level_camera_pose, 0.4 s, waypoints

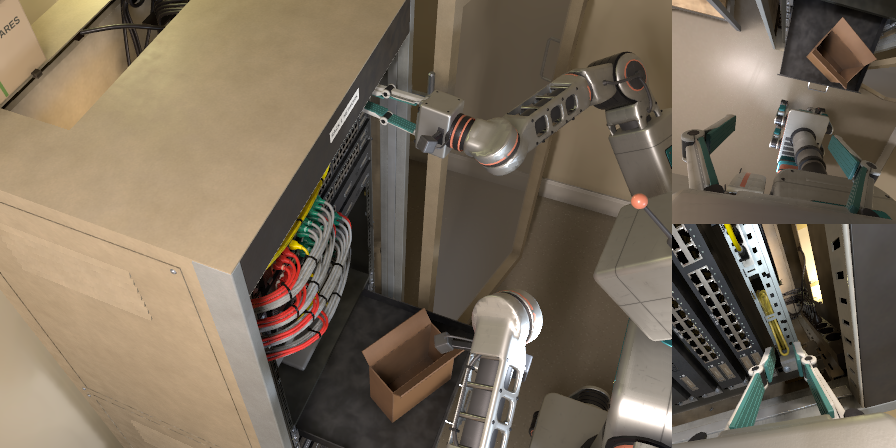R 9 905 1006, -84 0 54, 7 -99 12, 32. L 197 1177 530, 0 100 0, 41 0 91, 144. Camera 1645, -4 79 62, 100 6 0
R502726501416500554507401512032 L549794382500600500541500591144

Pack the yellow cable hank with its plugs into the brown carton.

R498726504416500554508401511032
